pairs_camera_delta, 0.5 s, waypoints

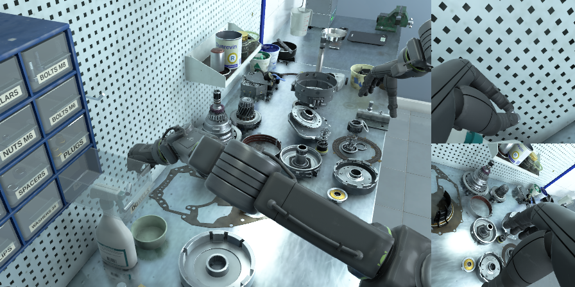R 357 -91 886, 1 81 58, -37 -54 76, 81, tips 13 -10 103, 18 89 104, 3 90 105, -11 90 102, -24 88 86. L -193 70 1028, -28 70 66, 88 47 -12, 0, tips 13 -31 105, 14 -45 106, 6 -37 57, -8 -34 51, -18 -34 47. Camera 909, 0 -81 -59

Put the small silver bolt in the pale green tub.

R: position x=+1 y=+89 z=+64 rotation rx=+0.0 ry=+0.0 rz=+0.1 | L: position x=+1 y=+89 z=+64 thumb thumb_x=+1 thumb_y=-7 thumb_z=-2 index index_x=+1 index_y=+5 index_z=-1 middle middle_x=+0 middle_y=+0 middle_z=+1 ring ring_x=+0 ring_y=+0 ring_z=+0 little little_x=+0 little_y=+0 little_z=+0
